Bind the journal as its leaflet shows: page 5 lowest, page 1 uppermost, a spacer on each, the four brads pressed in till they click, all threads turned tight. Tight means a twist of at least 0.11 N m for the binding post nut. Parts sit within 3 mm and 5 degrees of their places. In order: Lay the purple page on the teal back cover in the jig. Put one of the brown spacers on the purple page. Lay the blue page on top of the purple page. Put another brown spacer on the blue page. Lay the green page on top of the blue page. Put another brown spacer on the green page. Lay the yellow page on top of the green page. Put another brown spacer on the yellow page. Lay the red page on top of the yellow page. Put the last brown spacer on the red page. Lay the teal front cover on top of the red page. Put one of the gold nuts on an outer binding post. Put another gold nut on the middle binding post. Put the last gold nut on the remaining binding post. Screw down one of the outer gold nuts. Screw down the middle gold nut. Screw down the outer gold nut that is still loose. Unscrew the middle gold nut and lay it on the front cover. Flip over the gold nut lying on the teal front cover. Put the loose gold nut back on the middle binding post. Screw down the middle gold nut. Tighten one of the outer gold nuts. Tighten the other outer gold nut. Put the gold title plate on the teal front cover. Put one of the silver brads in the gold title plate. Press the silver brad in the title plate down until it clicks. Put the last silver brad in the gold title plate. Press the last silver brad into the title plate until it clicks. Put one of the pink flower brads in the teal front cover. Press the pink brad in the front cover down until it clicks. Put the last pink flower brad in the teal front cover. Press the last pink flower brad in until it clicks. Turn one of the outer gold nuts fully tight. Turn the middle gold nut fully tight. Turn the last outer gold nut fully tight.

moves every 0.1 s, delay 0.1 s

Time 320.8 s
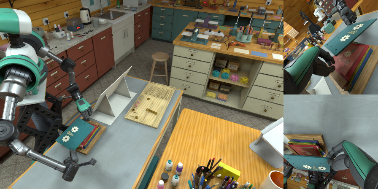C538 R406717404460502591495600496000t514542623i524553625m506553624r490543556l478542550e352655387 L409716463516597480439526575003t515462624i524444625m506444625r490460566l478461560e356677574

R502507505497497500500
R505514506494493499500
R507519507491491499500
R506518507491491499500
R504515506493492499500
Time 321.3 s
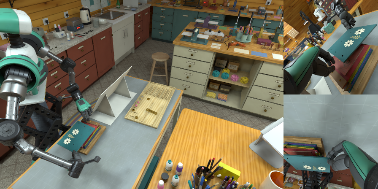C538 R408723405452510587497599487000t514542623i523553625m506553624r490543556l478542550e356655388 L409716463516597480439526575003t515462624i524444625m506444625r490460566l478461560e356677574

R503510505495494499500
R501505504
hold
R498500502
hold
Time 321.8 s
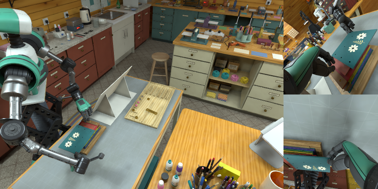C538 R410727406446515583499598481000t514542623i523553625m506553624r490543556l478542550e361656389 L409715463516597480440526575003t515462624i524444625m506444625r490460566l478461560e356677574

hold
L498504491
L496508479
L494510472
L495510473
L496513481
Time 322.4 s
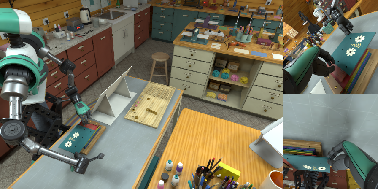C538 R410728406446515583499598481000t514542623i523553625m506553624r490543556l478542550e360656389 L408718455516597480439525575003t515462624i524444625m506444625r490460566l478461560e357678567

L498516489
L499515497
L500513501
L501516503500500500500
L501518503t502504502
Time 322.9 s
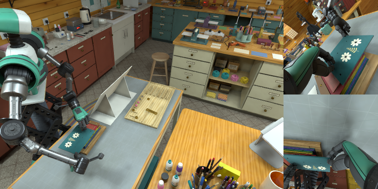C538 R409727406446516583499598481000t514542623i523553625m506553625r490543556l478542550e361656389 L407721449516596479440526575000t513460623i524444625m506444625r490460566l478461560e356680561

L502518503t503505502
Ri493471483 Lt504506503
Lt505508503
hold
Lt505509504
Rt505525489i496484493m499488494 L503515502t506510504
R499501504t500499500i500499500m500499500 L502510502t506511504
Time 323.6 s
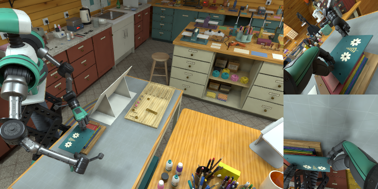C538 R409728406446516583499598481000t514542623i524554625m506553625r490543556l478542550e361656389 L406721449517596479440527576000t513458623i524444625m506444625r490460566l478461560e355680561

R499502504i500501500m500501500 L502508502
R499502504t500499500i500501500m500502500 Lt506512503
R499502504504499500500t500499500i500501499m500502500
R500502506510498499500t500497500i500501499m500502500
R500503508516497498500t500491500i500508499m500508500r500499504l500499503 Lt503508501
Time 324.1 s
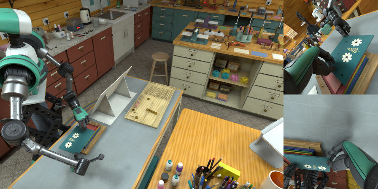C538 R410728406445512583499599485004t514537624i524556626m506556625r490543556l478542550e361657390 L407722449516597480440526576005t517464626i524444625m506444625r490460566l478461560e356680561

R500503509519496497500t501489500i500510500m500510500 Lt502506501
R499502508516497498500t502488500r500498507l501498506
Rt501495500l501499503 Lt501505501
R498499505r500501503
Rt500502501r500500502l500500502 Lt500504500
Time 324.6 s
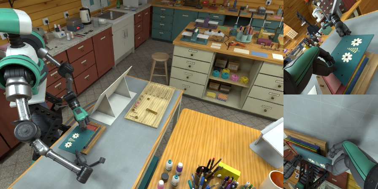C538 R410729408442495581502600508026t515525624i524566625m506566625r490541563l479540556e368665397 L407722449516597480440526576006t517465626i524444625m506444625r490460566l478461560e355680561

Rr500500502 Lt500503500
Lt500503500
R497498504498499500500r500499501l500500502 Lt499502500
R497497506497499501500r500499501 Lt499502501
R497497506496499502500 Lt499501501
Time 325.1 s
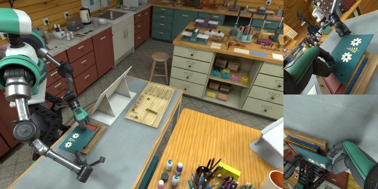C538 R410729409441496581502600506024t515527625i524566625m506566625r490540565l478540559e368665397 L407722449516597480440526576006t516465624i524444625m506444625r490460566l478461560e355680561

R497497506496499502500
R497498505497499501500
Rl501499500 Lt499501500
hold
Rt500503500i500497500m500498500
Rt500506500i500495500m500496500 Lt499500500
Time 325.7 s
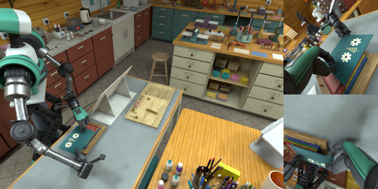C538 R409728410440498580500600502024t515527625i524566625m506566625r490540566l479539559e366664395 L407722449516597480440526576005t516464625i524444625m506444625r490460566l478461560e355680561

Ri500495500m500496500
Rt500505500i500495500m500495500 Lt498500500
Rt500505500i500495500m500495500
Rt500505500i500495500m500495500 Lt498500500
Rt499505500i500495500m500495500
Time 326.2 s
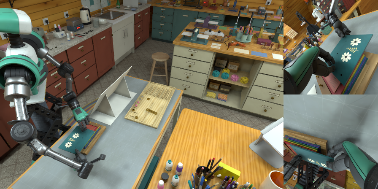C538 R409728410440498580500600502010t516535625i524559626m506560625r490540566l479539559e366664395 L407722449516597480440526576004t515463624i524444625m506444625r490460566l478461560e355680561

Rt499505500i500495500m500495500
Rt500506500m500495500
Rt501511496i499494498m500496498
Rt504530485i496485493m499487492r500501498l500501498
Rt507545470i494476487m498479486r500500497l500500497
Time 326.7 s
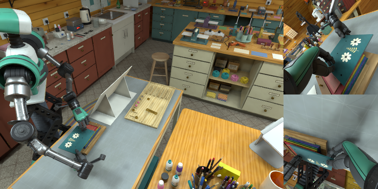C538 R409728410440498580500600502002t515538626i524555626m507555626r490540566l479539559e366664395 L407722449516597480440526576003t514462624i524444625m506444625r490460566l478461560e355680561

Rt508549465i493474485m497476484r500500497l501500497 Lt500501500
Ri494473485r500500497l501501497
Rr500500497l501501498 Lt500501501
Rr500500497l500500498
Rr500500497l500500498
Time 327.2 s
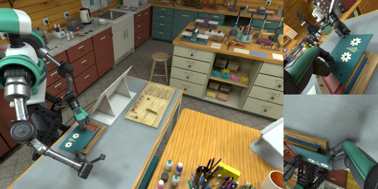C538 R409728410440498580500600502000t515541624i523554625m506554625r490540561l479540555e366664395 L407722449516597480440526575003t515462624i524444625m506444625r490460566l478461560e355680561

hold
Ri494473485r500501498l500501498 Lt500502500
hold
hold
Rr499501498l500501499
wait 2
Rr500502499 L502489502t500502501
R499498502 L501474503e512489492
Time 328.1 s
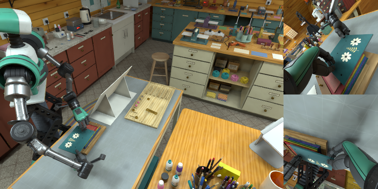C538 R409728410440498580500600502000t515541624i523554625m506554625r490542556l478542551e366664395 L407722449516597480440526575003t515462624i524444625m506444625r490460566l478461560e355680561

R498494502498501500500 L497462507t500501500
R498490503497501500500 L491459513t500499499
R496487503497501500500e500490494 L486456518e514485508
R497486504497501500500e501487493 L484457520t500499500e518479510
R498486505497501501500e502486493 L489473514e515483503
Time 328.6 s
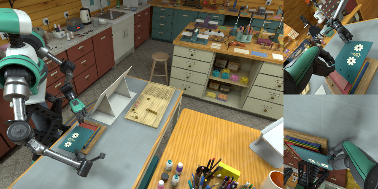C538 R409726410441500581500600500000t515541624i524554626m506554625r490543556l478542551e363661392 L404707452516597480440526575004t515463624i524444625m506444625r490460566l478461560e359676567

R500487508497501501500e502488494 L496490507e509492493
R501488511497501501500 L500501502e505497488
R502489514497500501500
R502490517497500501500
R503491516497500501500
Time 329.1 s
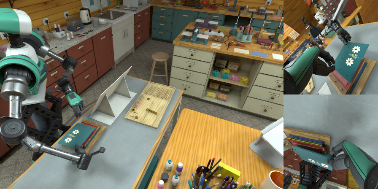C538 R410719414442504581498600494000t515541624i524554626m506554625r490543556l478542551e362653388 L400698456516597480440526576003t515462625i524444625m506444625r490460566l478461560e362672571

R501493511
R500497505
hold
hold
hold
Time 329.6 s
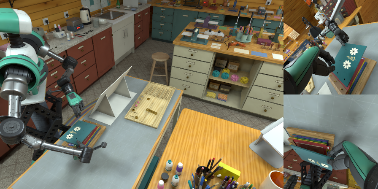C538 R411717418442506581498600491000t515541624i524554626m506554625r490543556l478542551e362651388 L400698456516597480440526576003t515462625i524444625m506444625r490460566l478461560e362672571

R502500510
R505500518501501500500
R507501523
R506501522500501500500
R505503517
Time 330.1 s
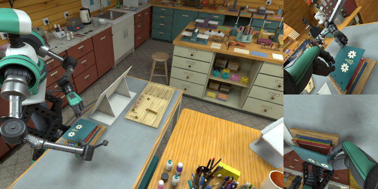C538 R412717423442505581497600492000t515541624i524554626m506554625r490543556l478542551e362653389 L400698456516597480440526576003t515462625i524444625m506444625r490460566l478461560e362672571

R502505510
R501504505
hold
hold
hold
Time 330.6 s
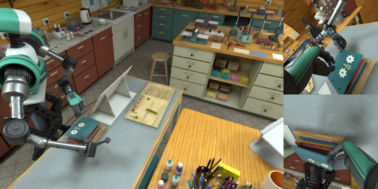C538 R414719427443505582497600492000t515541624i524554626m506554625r490543556l478542551e364656390 L400698456516597480440526576003t515462625i524444625m506444625r490460566l478461560e362672571

hold
hold
R498499502
hold
hold
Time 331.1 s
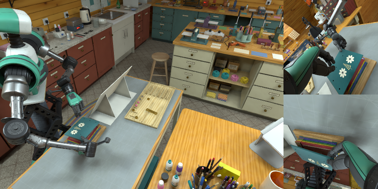C538 R414719428443505582498600492000t515541624i524554626m506554625r490543556l478542551e363655390 L400698456516597480440526576003t515462625i524444625m506444625r490460566l478461560e362672571

hold
R500501502500501501500
R500502502
R499502502499500501500
R499502502
R500501502498500500500
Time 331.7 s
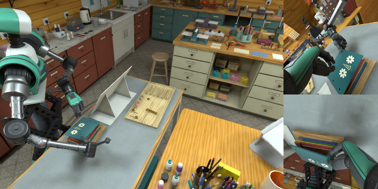C538 R414719428443505582496600491000t515541624i524554626m506554625r490543556l478542551e363656390 L400698456516597480440526576003t515462625i524444625m506444625r490460566l478461560e362672571

R500500502498500501500
R499500502498500501500
R499500502498500501500
R499500502498500501500
R500500502498500501500
